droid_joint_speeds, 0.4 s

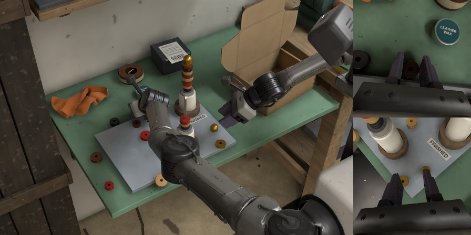R joints 101 26 -118 102 -113 25 38, 573 5 902, 39 59 -71, 83 -56 0, 40. L joints 79 10 -96 33 -117 36 40, 832 179 826, 71 0 -71, 1 -100 0, 32. Torso joints 486. Base. Camera -318 708 1989, 62 -37 -69, -52 -85 -1

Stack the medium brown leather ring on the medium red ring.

[0.00, 0.00, 0.00, 0.00, 0.00, 0.00, 0.00, 0.58, 0.03, 0.05, 0.00, 0.10, 0.00, 0.03, 0.00, 1.00, 0.000, 0.000, 0.000, 0.000]
